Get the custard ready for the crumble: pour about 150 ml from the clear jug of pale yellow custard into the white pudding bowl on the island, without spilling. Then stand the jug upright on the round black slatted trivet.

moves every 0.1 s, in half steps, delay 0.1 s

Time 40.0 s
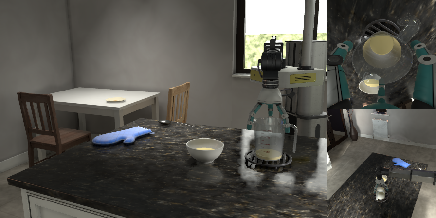C513 R600592559501600500462500407140t500422646i568539647m433539647e608530584

hold
hold
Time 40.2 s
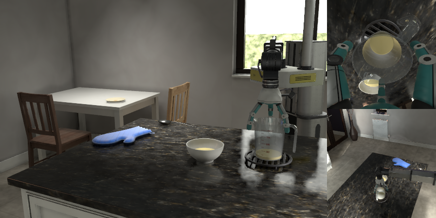C513 R600592559501600500462500407140t500422646i567539647m433539647e608530584

hold
hold
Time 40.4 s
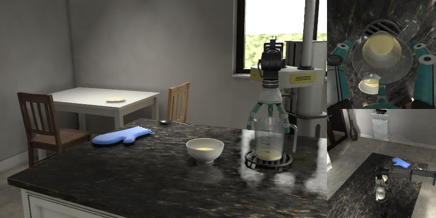C513 R600592559501600500462500407140t500422646i567539647m433539647e608530584

hold
R500492500e502492501
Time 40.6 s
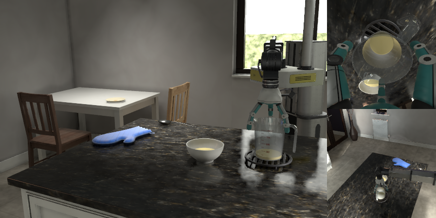C513 R600592559501600500462500407140t500422646i567539647m433539647e608530584

R500478500e502478501
R500460500e502464501
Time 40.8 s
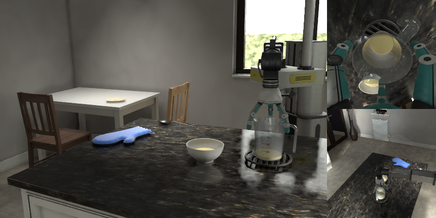C513 R600591559501600500462500407140t500422646i567539647m433539647e608528583

R499448502e502456501
R499442502e502454501
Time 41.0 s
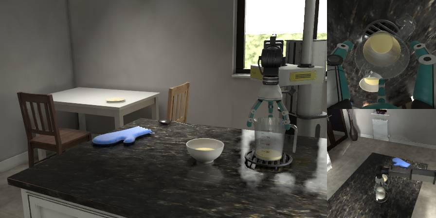C513 R600586559501600500462500407140t500422646i567539647m433539647e608523584

R500440500e502456501
R500442500e501456498
